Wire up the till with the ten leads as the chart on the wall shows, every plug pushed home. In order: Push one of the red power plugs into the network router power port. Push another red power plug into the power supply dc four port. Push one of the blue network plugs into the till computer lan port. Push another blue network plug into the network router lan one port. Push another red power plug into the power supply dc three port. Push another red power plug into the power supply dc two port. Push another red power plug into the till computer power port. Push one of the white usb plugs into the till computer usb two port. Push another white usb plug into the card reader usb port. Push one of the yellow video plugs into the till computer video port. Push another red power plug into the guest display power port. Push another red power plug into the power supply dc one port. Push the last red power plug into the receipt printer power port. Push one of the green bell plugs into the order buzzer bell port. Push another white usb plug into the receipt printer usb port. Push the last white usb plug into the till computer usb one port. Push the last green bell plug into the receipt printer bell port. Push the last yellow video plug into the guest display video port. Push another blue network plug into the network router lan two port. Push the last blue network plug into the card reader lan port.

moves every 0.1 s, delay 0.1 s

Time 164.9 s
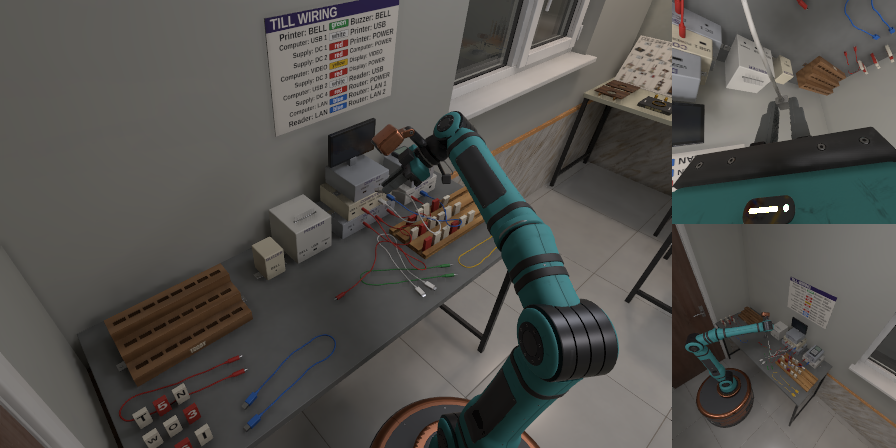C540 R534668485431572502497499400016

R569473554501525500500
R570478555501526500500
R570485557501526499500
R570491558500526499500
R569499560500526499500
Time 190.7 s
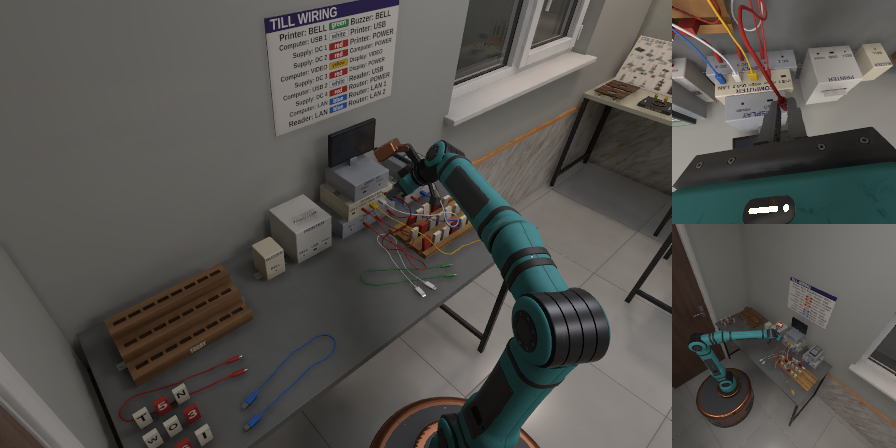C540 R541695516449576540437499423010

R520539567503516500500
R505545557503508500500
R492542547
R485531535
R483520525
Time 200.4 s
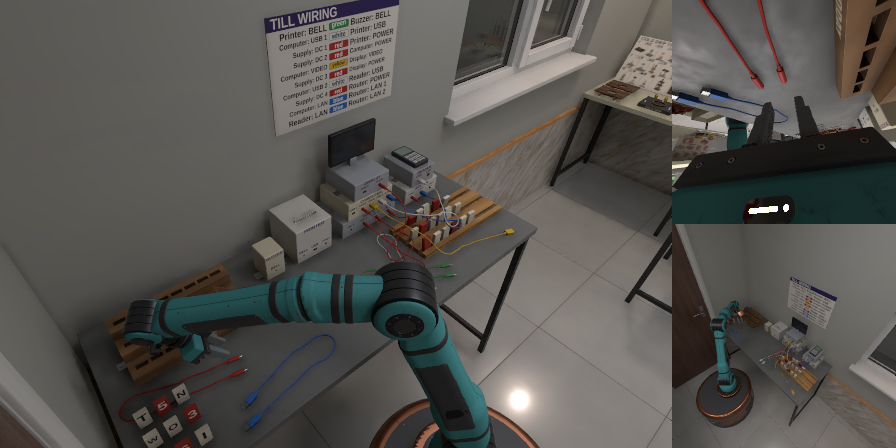C540 R430738402553580527456499590029

R510527506503498491500
R509529505503498492500
R506527503
R504523501
R502517500
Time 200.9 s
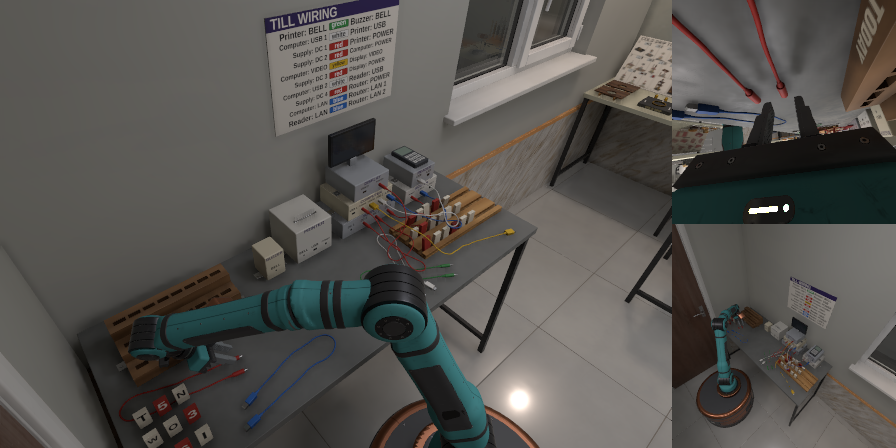C540 R432749404559575531454500589029

R502512500
R501508500
hold
hold
hold
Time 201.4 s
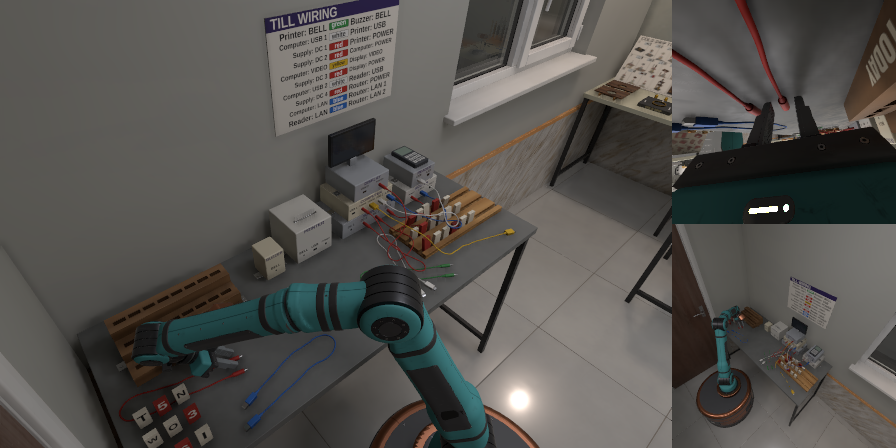C540 R432753404559574531454500589029

R501498499500500500470
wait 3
R501499500
hold
hold
R502488501
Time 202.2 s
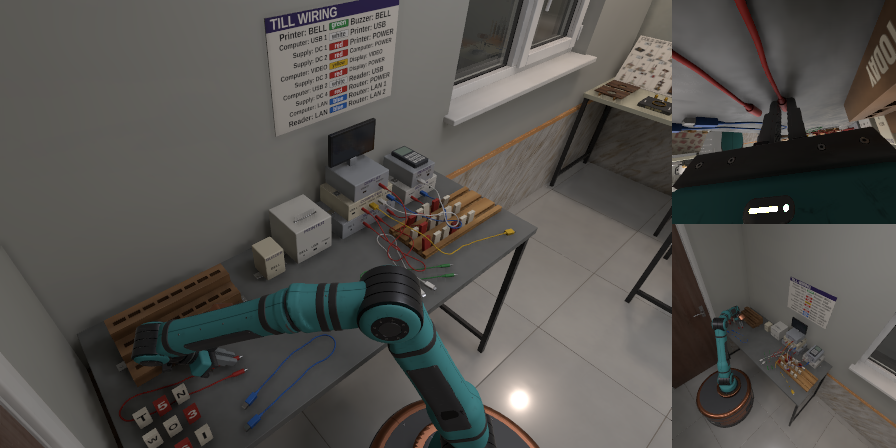C540 R432753404559574531454500589010

R503475503500498500500
R505455510500495501500
R508438517500492501500
R512426525500489501500
R515420531500486500500
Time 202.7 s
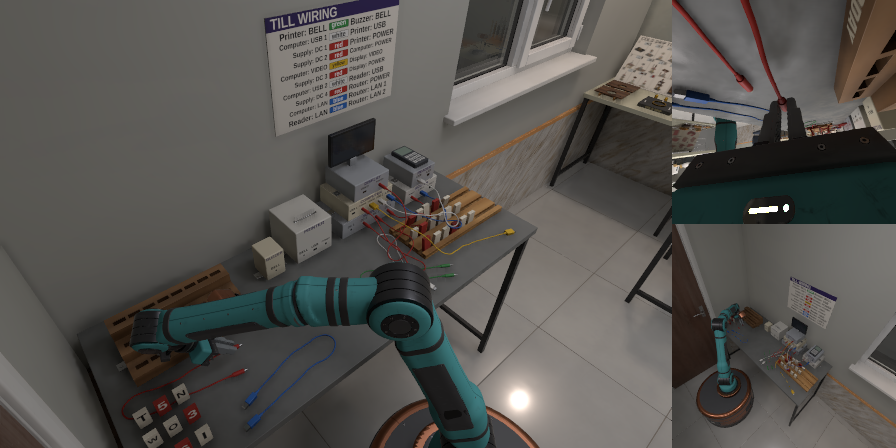C540 R433740407557575533450500586010

R518419535500484500500
R521420539500482500500
R524422541500481501500
R527424544501479501500
R531428547501478501500
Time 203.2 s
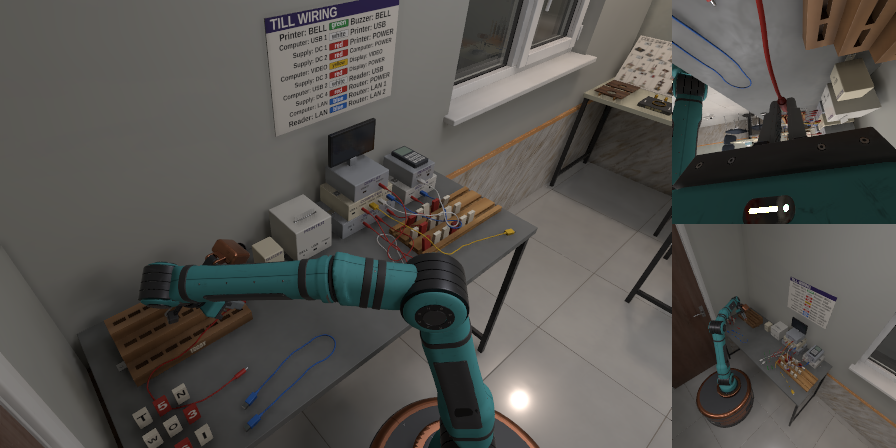C540 R440711421548576544432501573010

R536433550501477501500
R542441554500475501500
R547449558500474500500
R551461562500473499500
R554472564500473498500
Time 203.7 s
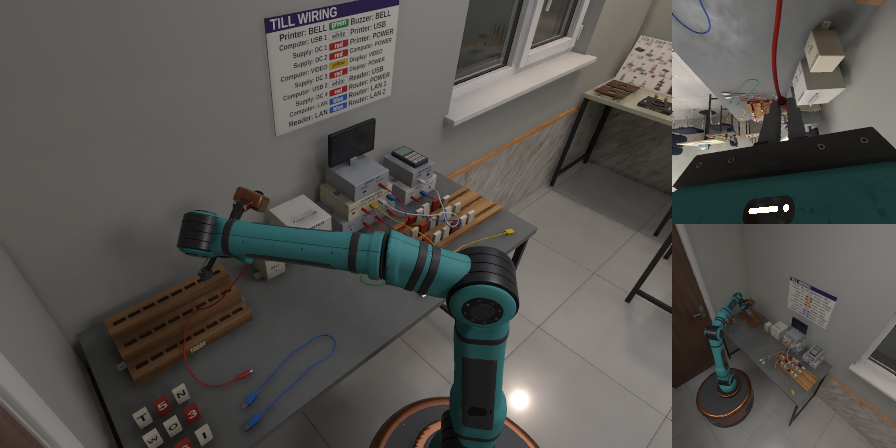C540 R454688441532577556413501549010

R556484566500473496500
R558495567499473495500
R558505567499474493500
R558512567500474493500
R557519566501474492500
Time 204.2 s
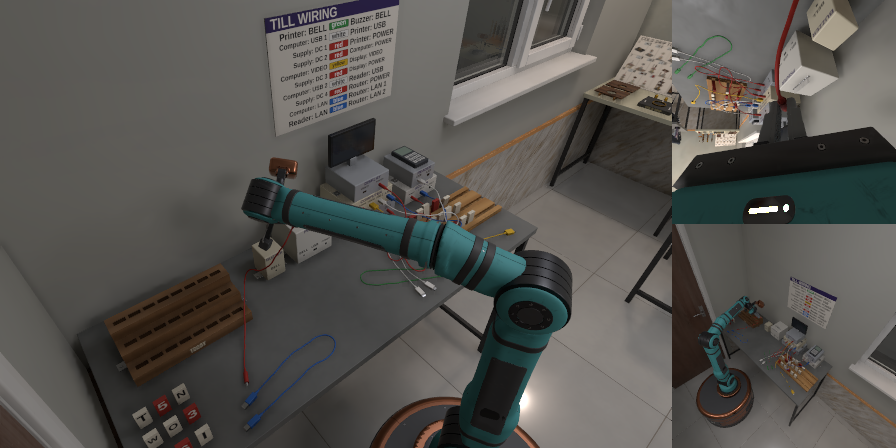C540 R476684469515576563401508513010

R556525564501474493500
R556531562502475493500
R555537559502476493500
R554543556503477493500
R552549552503477493500
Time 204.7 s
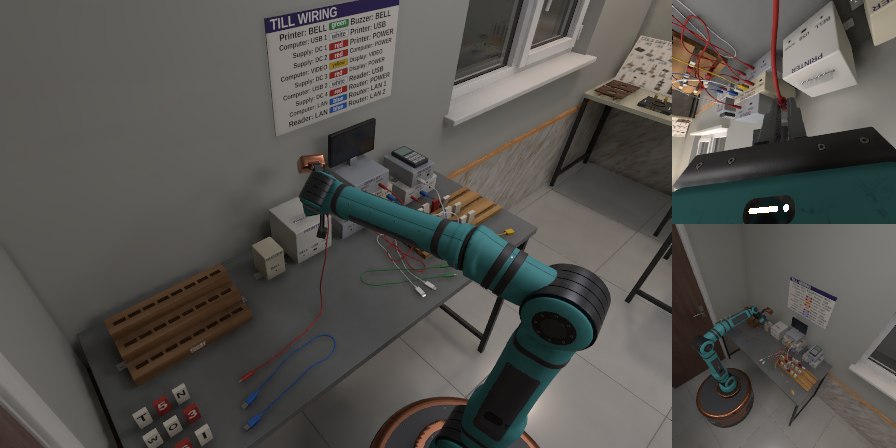C540 R496696493501575567403518481010

R550555548503478493500
R548561543503478494500
R545567538504479495500
R542571533504480495500
R536575530504482495500
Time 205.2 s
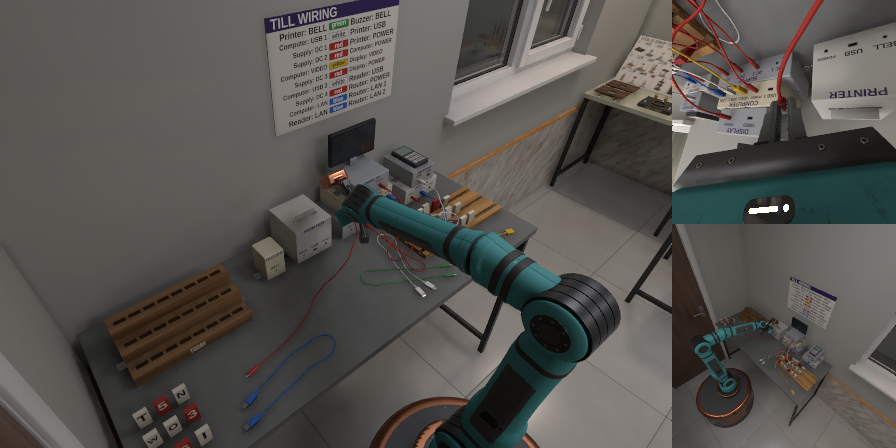C540 R513718510488572568414527456010

R529577529504483496500
R518571529503485496500
R508561529503488497500
R499543525502491498500
R494527520501494499500
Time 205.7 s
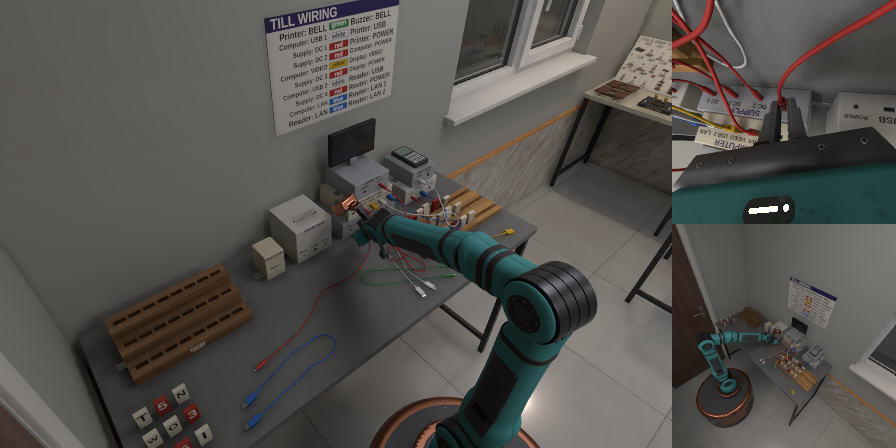C540 R520744521478570568426533442010

hold
R497505505
R499501502501499500500
hold
hold
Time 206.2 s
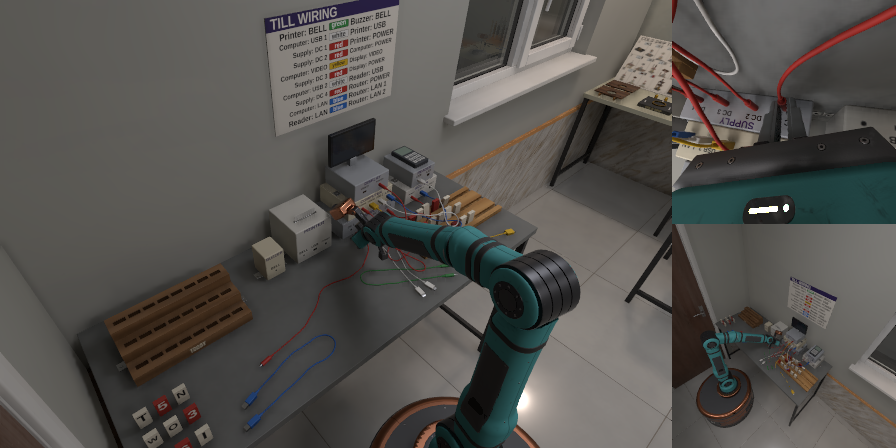C540 R518748524476570568428534440010

R500499499
hold
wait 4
R500498500
R498497501499500499500
R496497503
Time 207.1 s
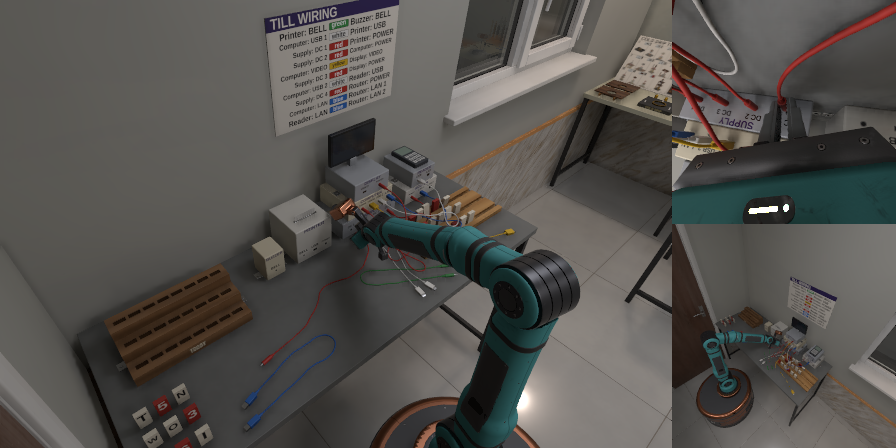C540 R518748524476570568428534440010

R495497504
R495498505
R495498506
R495499506
R495499506
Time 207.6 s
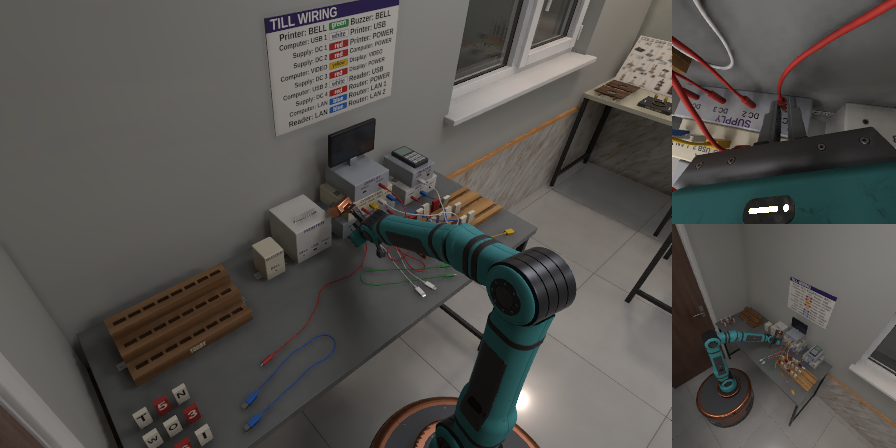C540 R516747526477571567428534439010

R495499505
R495499506
R495499507
R494499508
R493499508
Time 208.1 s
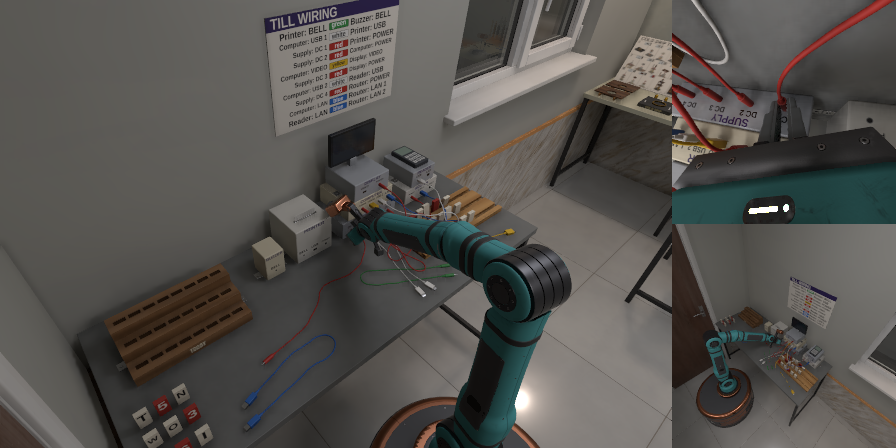C540 R515747528477571567428534439010

R492499510
R493499509
hold
R500499499501500501500
hold
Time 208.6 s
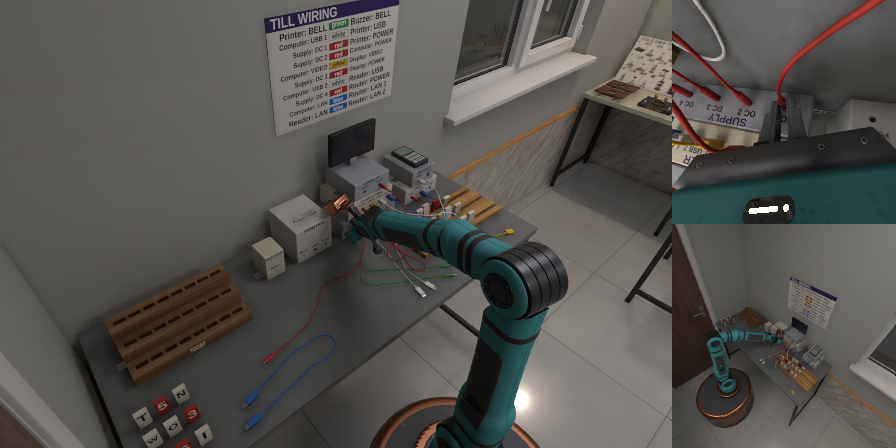C540 R514747529478572566428534439010

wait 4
R500498499
hold
hold
hold
R501498499500500500512
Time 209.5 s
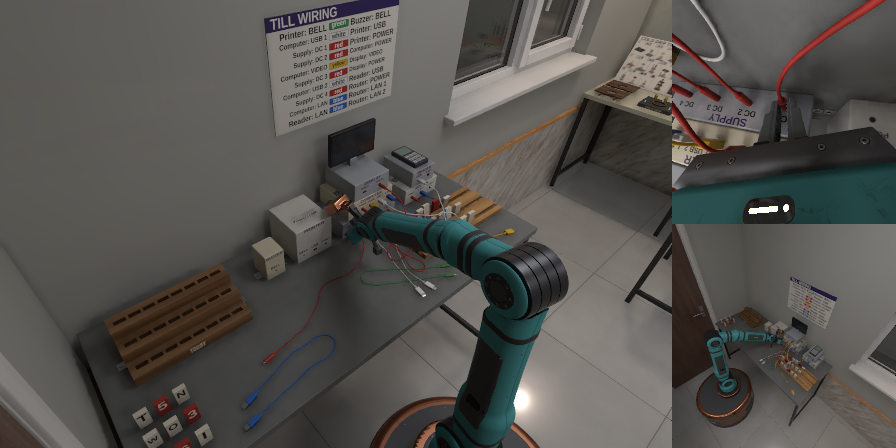C540 R514747529478571566428534439010

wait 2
R500499499
R501498498
R505491493501500500500
R510483487501500501508
R515474479498500504500
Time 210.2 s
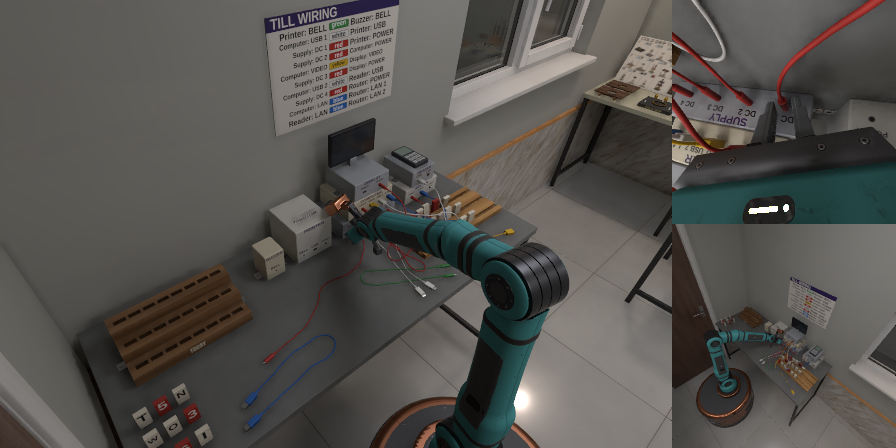C540 R515747528478571566428534439022

R515469470493500507500
R504468455486500511500
R490469440482498512500
R474473428480490509500
R465477421482479506500
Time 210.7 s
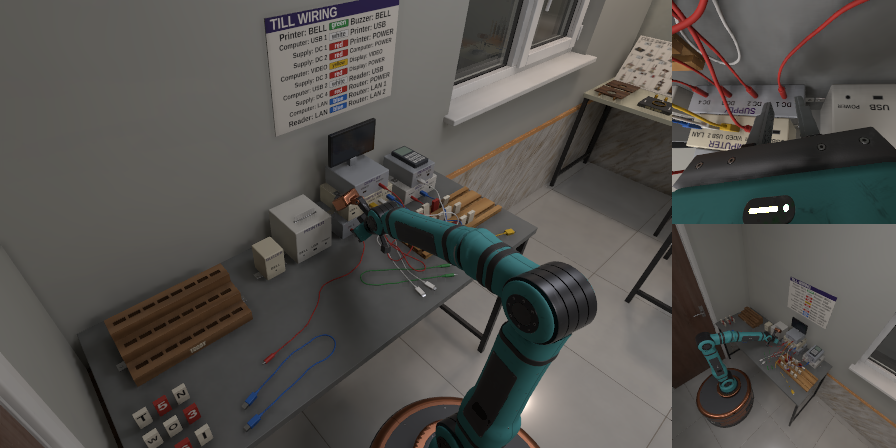C540 R518737516472575559425521437030

R459482418484469502500
R456485417487461500500
R455487416490457499500
R455490416493455498500
R455492416495454499500
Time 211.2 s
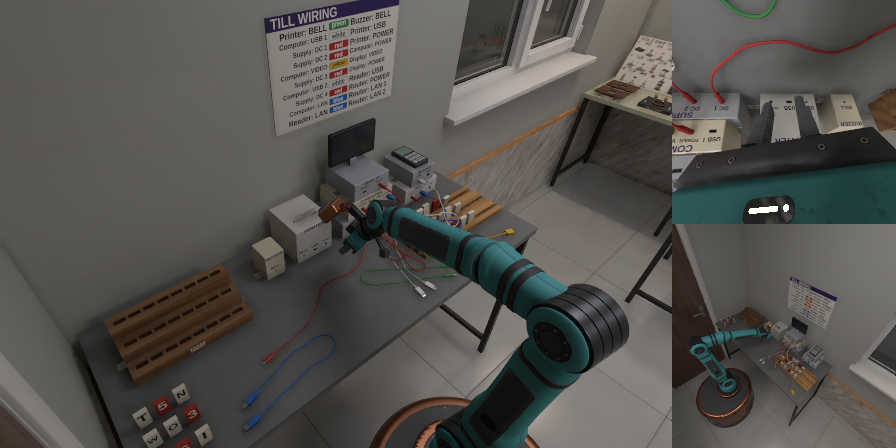C540 R502730483452584526457504410030

R456494417497453499500
R456496418498453500500
R456497418498453501500
R456499418498453503500
R456501417497453504500
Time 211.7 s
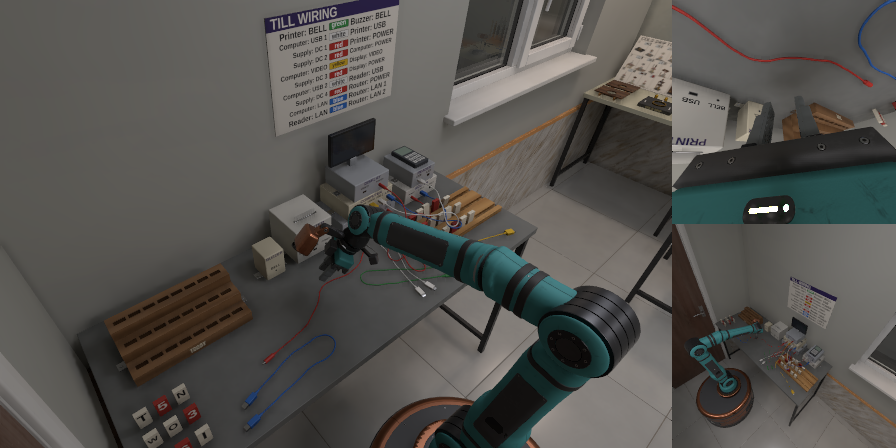C540 R487728456448585497510503401030

R456503418496454505500
R456506418495456506500
R455509419494462507500
R456513423493469507500
R460517435493480507500
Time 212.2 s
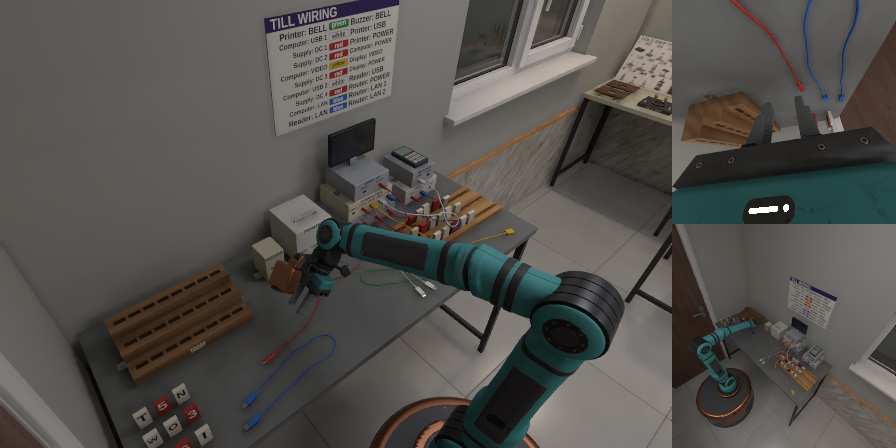C540 R469730422455581462566502425030

R466520450493489506500
R476519468
R485515483
hold
R497504498499500501500
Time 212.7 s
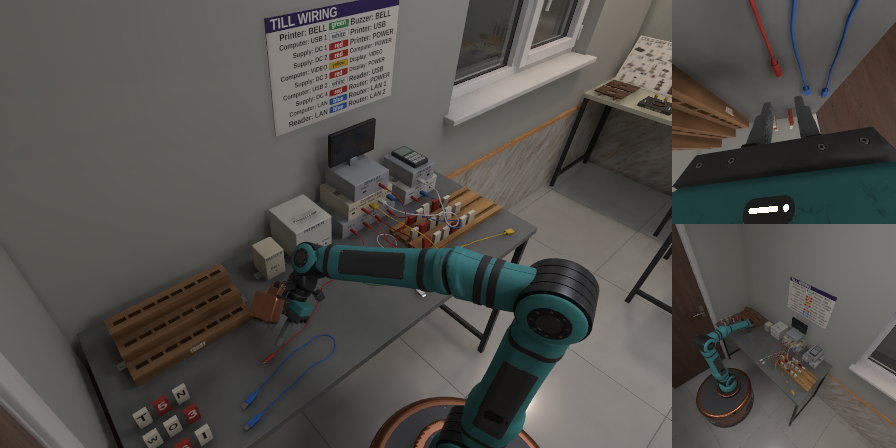C540 R458736407456575451575501434030

R500501499
hold
hold
hold
hold
hold
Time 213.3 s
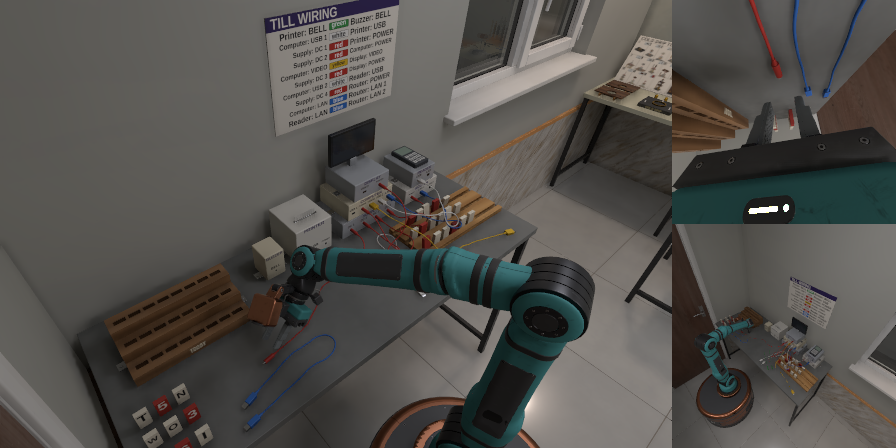C540 R457737406455575451575501434030

hold
R501503499
R500508499
R498517498500499500500
R496524497499499500500
R495528497
R497528498
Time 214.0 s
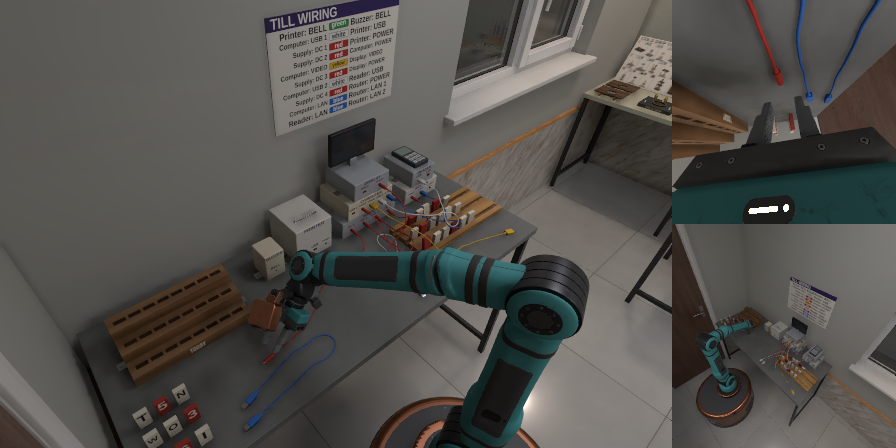C540 R456743406456574450576501435030

R499524499
R500520499
R501515499
R501510499
R501505500
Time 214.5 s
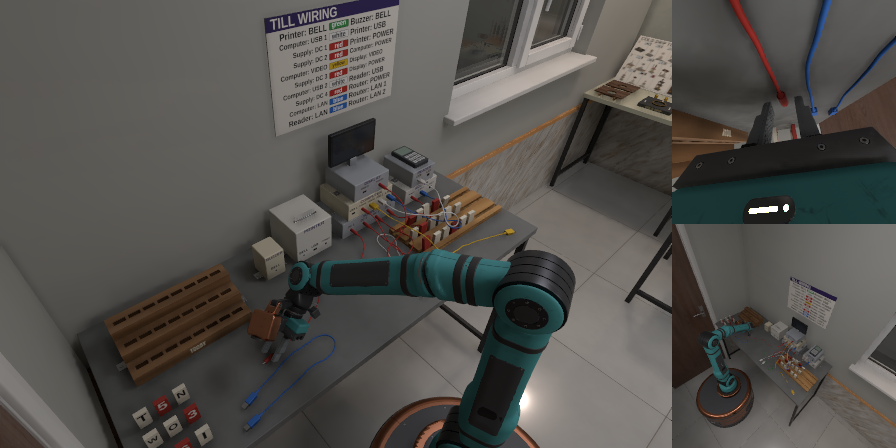C540 R456751405456574449576500435030

hold
hold
hold
R501499499500500500470
hold
hold
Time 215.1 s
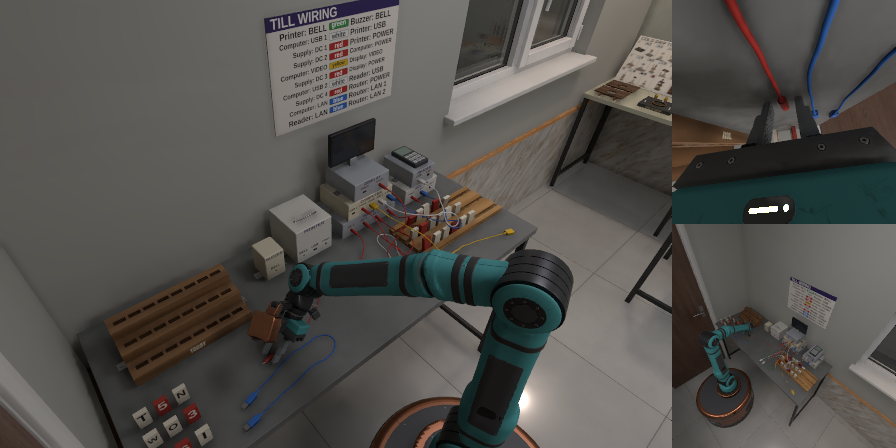C540 R456752406456574449576501435028

hold
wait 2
R501488501500501500500
R500476505500504500500
R500460519500511499500
R501450536500520499500
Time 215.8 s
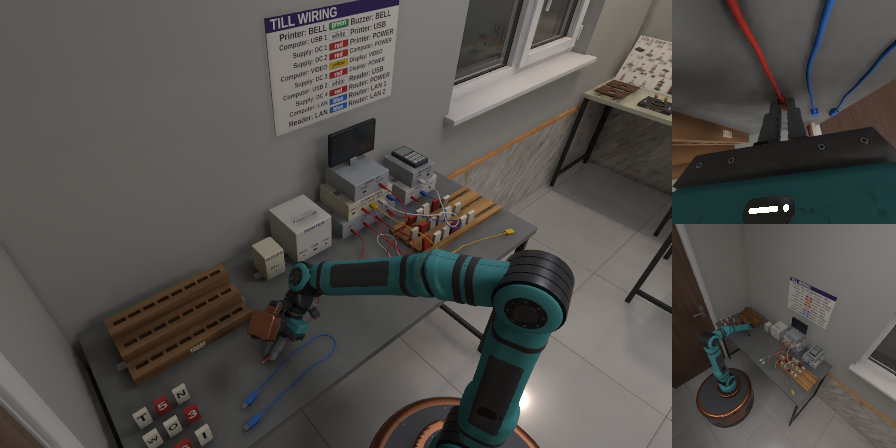C540 R455749406455574450575500433010

R506454556500529499500
R512463571501535500500
R520476581501539500500
R526483584501541500500
R530486584502542500500
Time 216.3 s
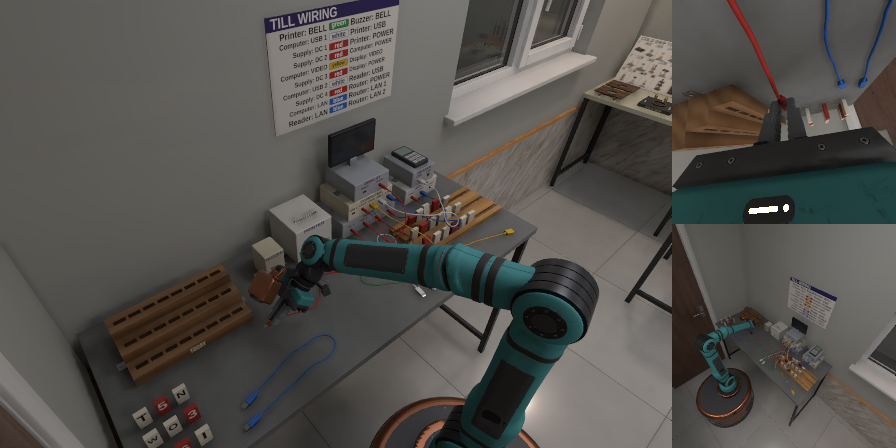C540 R458735429441575470544499410010

R533486583502542500500
R535485582502543500500
R537484582501543500500
R541487582501543500500
R545491581501542499500
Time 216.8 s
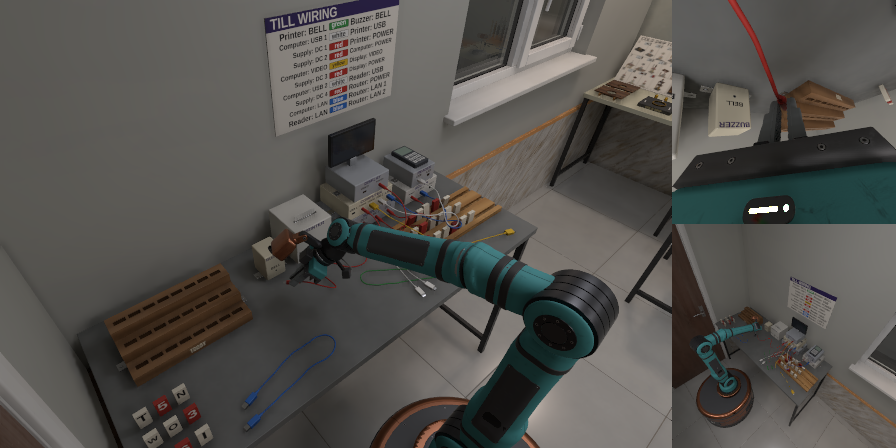C540 R469730457434575502496499400010

R551501578502541499500
R556511574502540499500
R558526567502538500500
R555538562502535500500
R542543555502529500500
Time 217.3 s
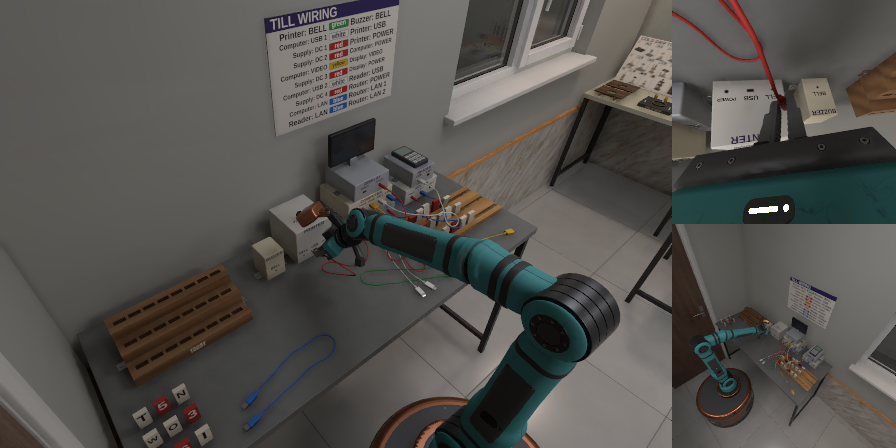C540 R487731486444575534447499415010

R526542548501523500500
R510532538501515499500
R499522528501509499500
R496512517
R497506508
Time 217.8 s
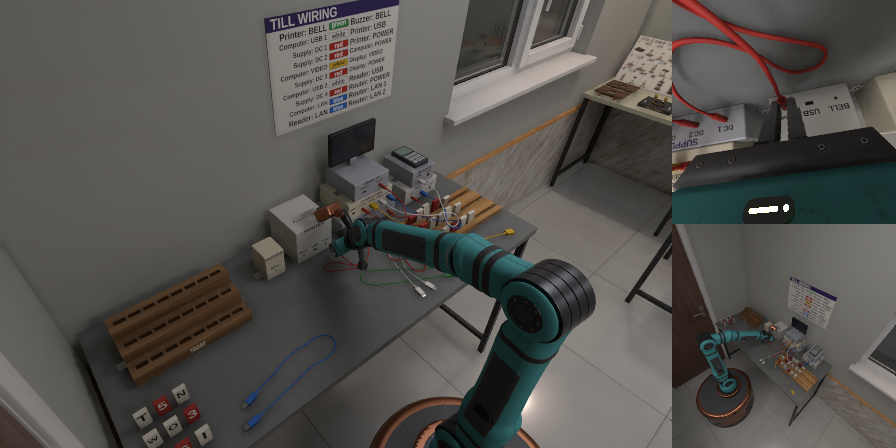C540 R497745504456575550425500434010

hold
hold
hold
hold
hold
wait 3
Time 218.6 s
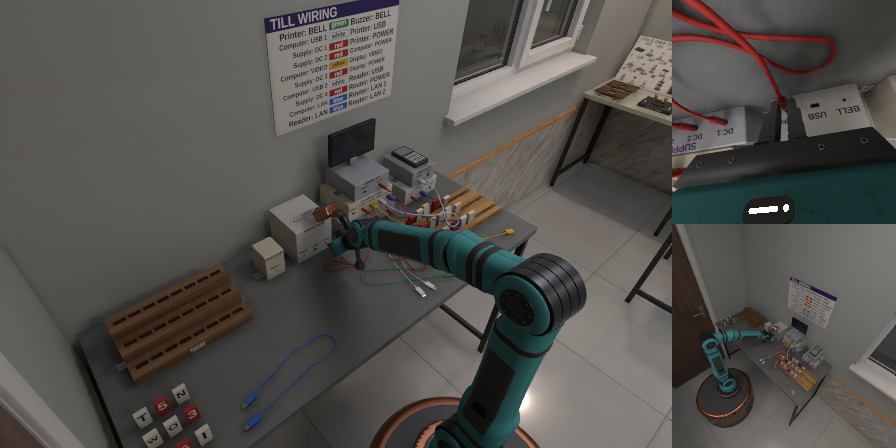C540 R496747506458575551424501435010

hold
R500499500
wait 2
R499499500
R498499502499501501500
R497499504
R496499505
R496499505
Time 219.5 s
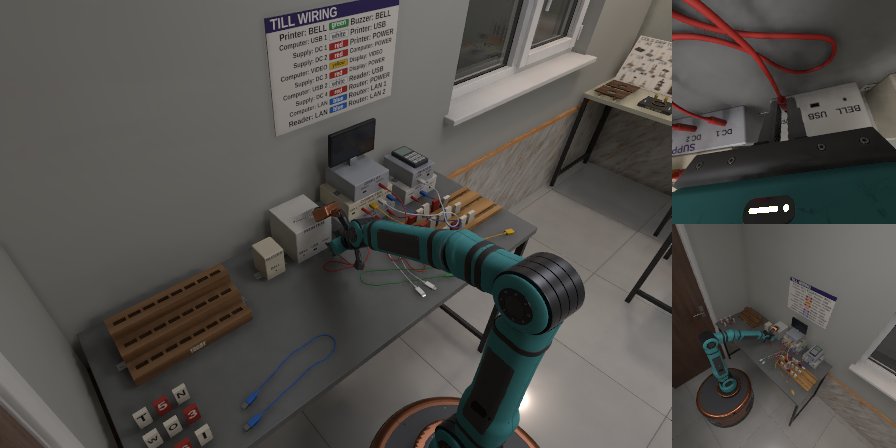C540 R495747507457575551423500436010

R496498505
R496498505
R496498505
R495499506
R494499506
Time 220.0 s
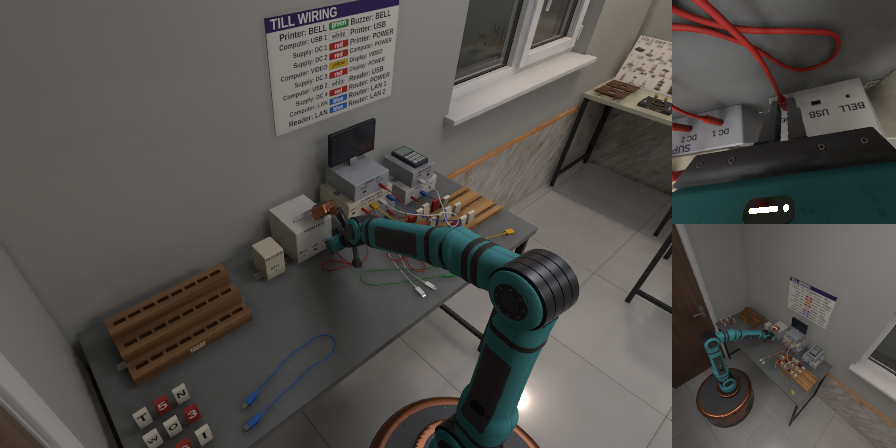C540 R494747509458575550423499436010

R494499507
R493499508
R492499509
R492499509
R500499499501500500500
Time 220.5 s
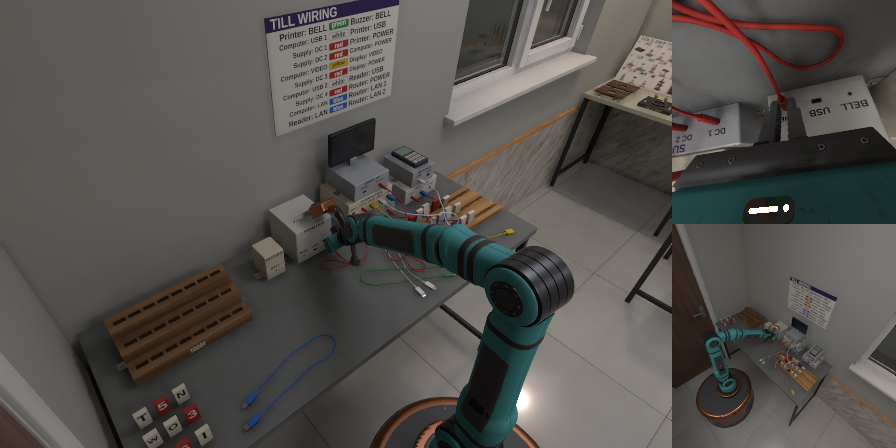C540 R493747511458576549423499436010

R500499499502500501500
hold
hold
hold
hold
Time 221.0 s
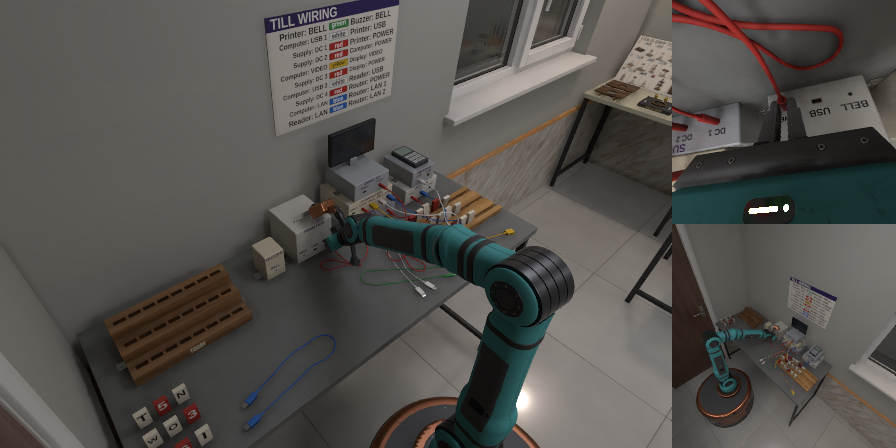C540 R493747510458576550423500436010

R499499500500500501512
R499499500501500501500
hold
hold
R502497498
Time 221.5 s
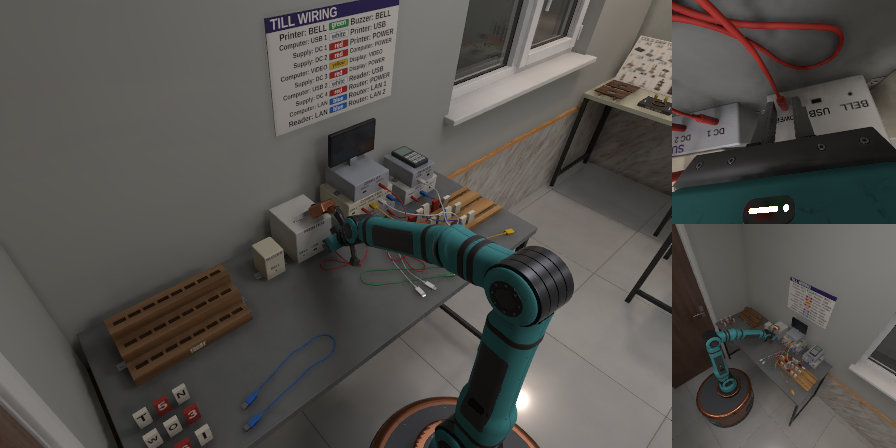C540 R492747511458575551423500436022

R506491493
R512483487499501500507
R523475482498507499500
R535469479497515498500
R549467478495525497500
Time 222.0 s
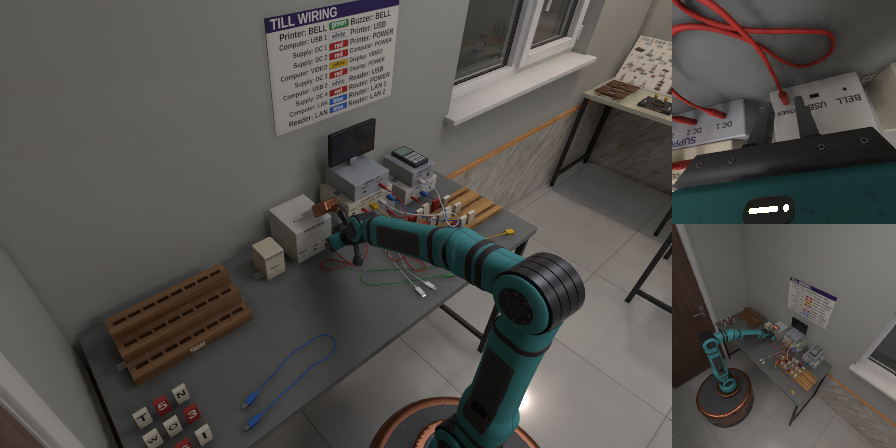C540 R497741506461576552420499440029

R560466478493532496500
R571467479492538496500
R580469480491542497500
R586473481492545498500
R589476482493547499500
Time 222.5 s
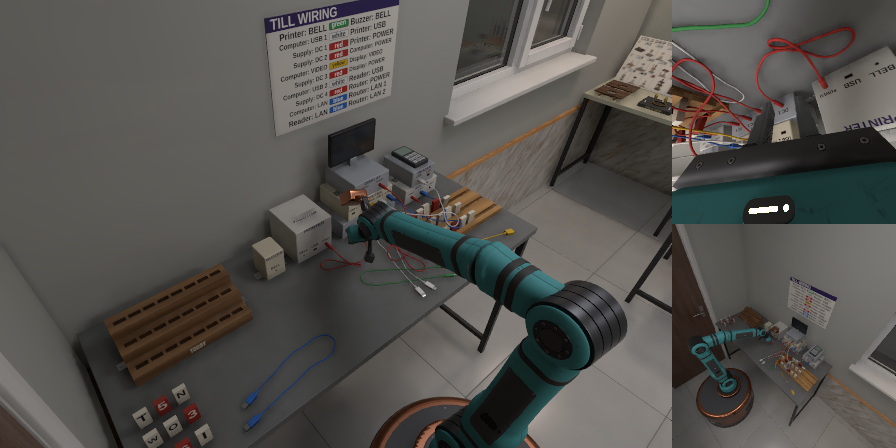C540 R520731499485582555403498477029

R589481483495548499500
R588486484497548499500
R586491485500548498500
R584496487502547497500
R579501489504547496500
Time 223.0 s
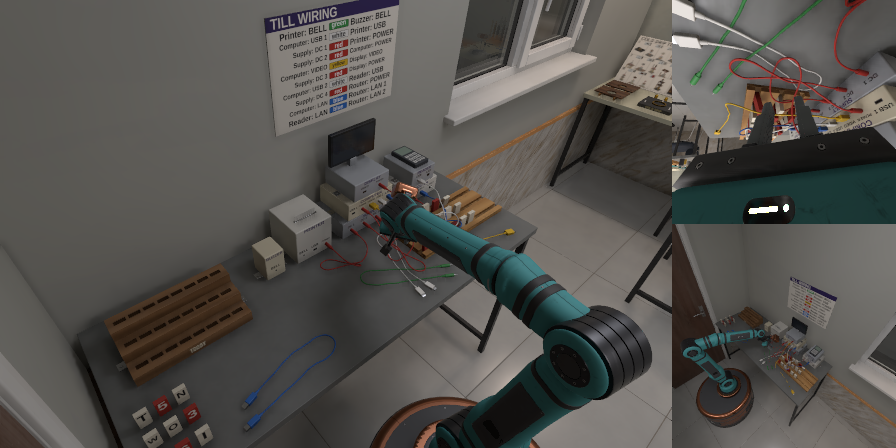C540 R555725493521585549409498542029

R575507491505547494500
R568513494506547492500
R561518496506546491500
R550521499505543491500
R538524501503539491500
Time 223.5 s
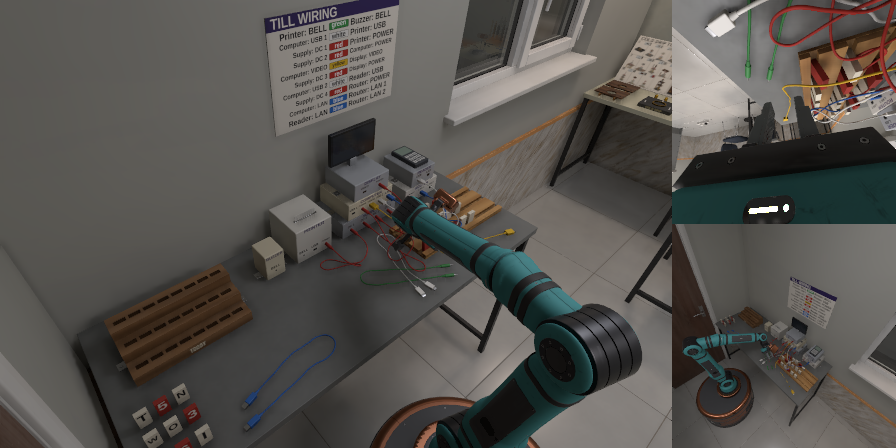C540 R579729492549580535444498583029

R524523503502531493500
R512520504501523495500
R505513503500514497500
hold
hold
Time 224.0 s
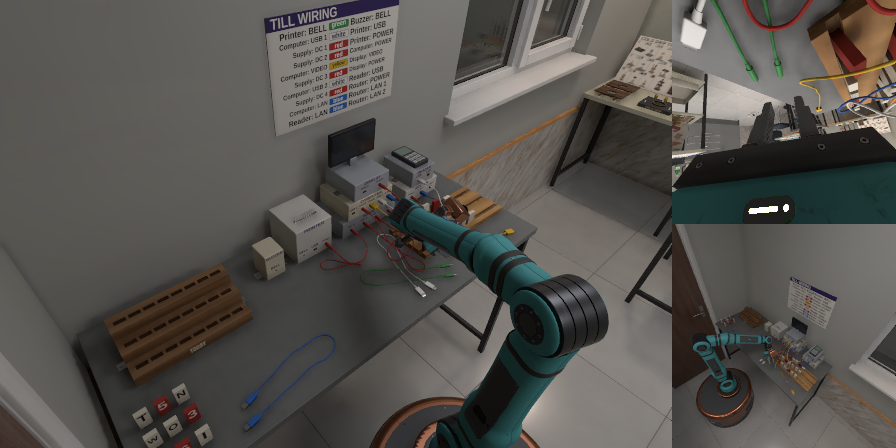C540 R586737493564575516477499597029

hold
hold
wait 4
R501503499500501500500
R502509499
R505517500500503499500
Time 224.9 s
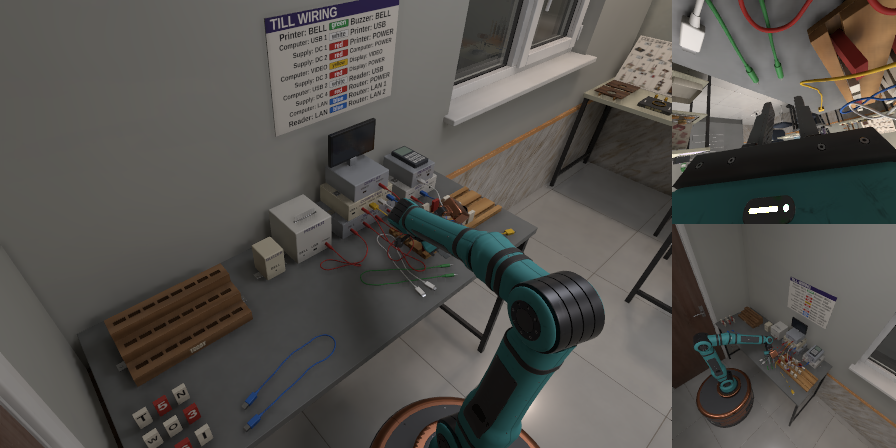C540 R587737493564575515478499598029

R508524501500503499500
R509528502500504499500
R507529501
R504525500500502500500
R502521499
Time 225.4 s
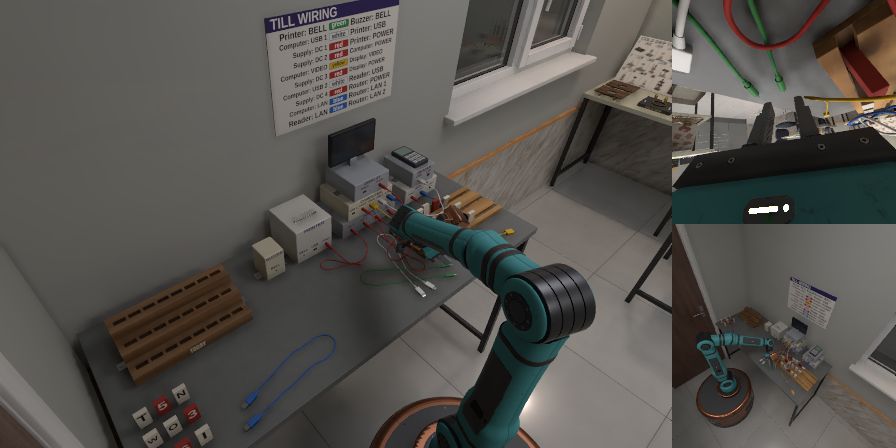C540 R589747494566574513482500598029

R501515499
R501511499
hold
hold
hold
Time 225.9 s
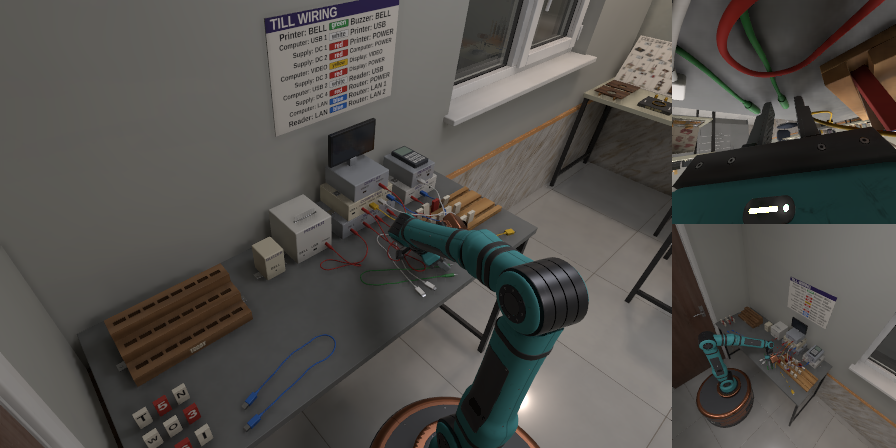C540 R589752494566574512482500598029

R500499500500500500471
hold
hold
R500499499
hold
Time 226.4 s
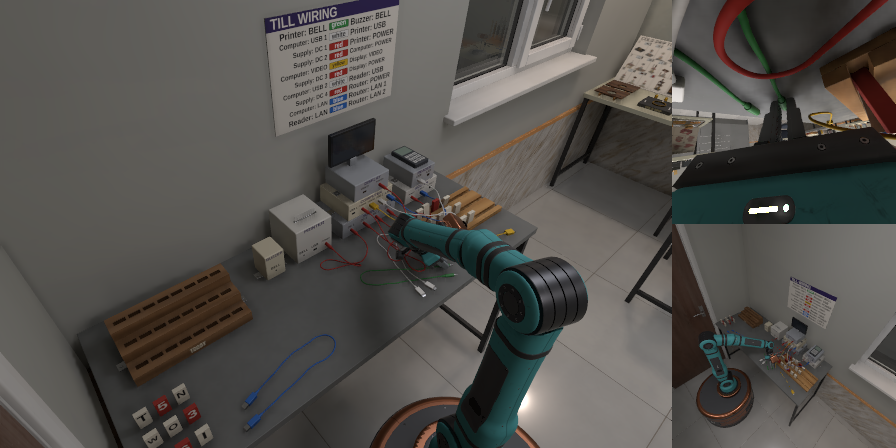C540 R589752494566574512482500598009

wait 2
R499488497
R496476493500499500500
R489458483500495500500
R481444472500491499500
R472437461500485499500
R465435454501480499500
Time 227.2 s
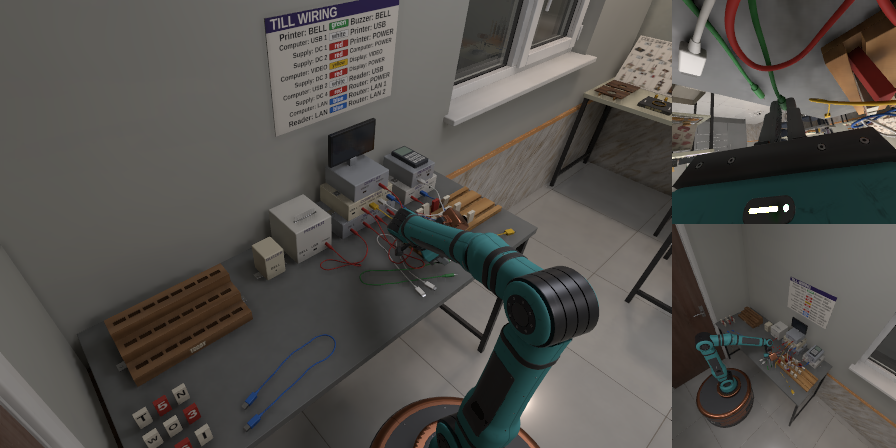C540 R587743490566574514478500598009

R458439450501475499500
R451443449501471499500
R442451452500467499500
R434460457500464500500
R425471467500461500500
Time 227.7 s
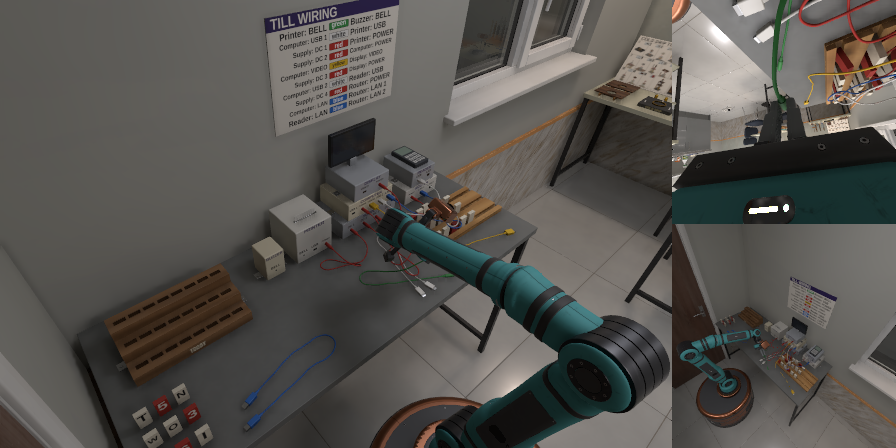C540 R568719471558572538445500584009

R418482477500460501500
R411490487499459501500
R407496495499458501500
R404499501499458501500
R403502504500458501500
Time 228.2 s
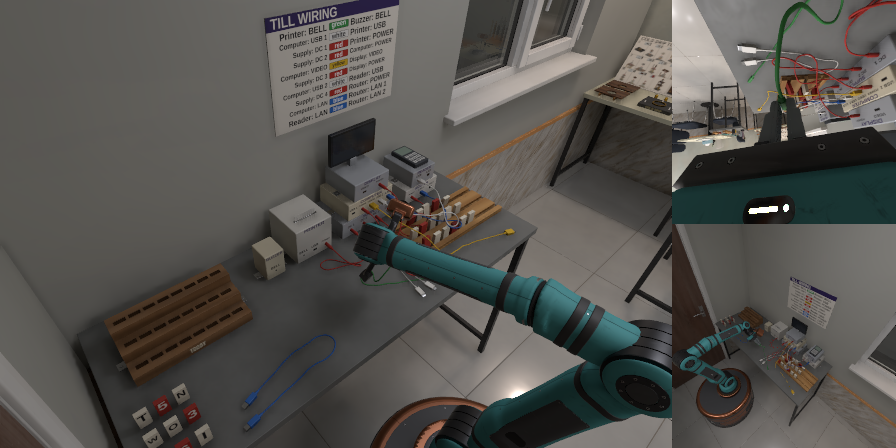C540 R537712464532572561411501545009

R403505506500459501500
R403508507500460502500
R405514506499461502500
R406521505499461502500
R411532504499462501500
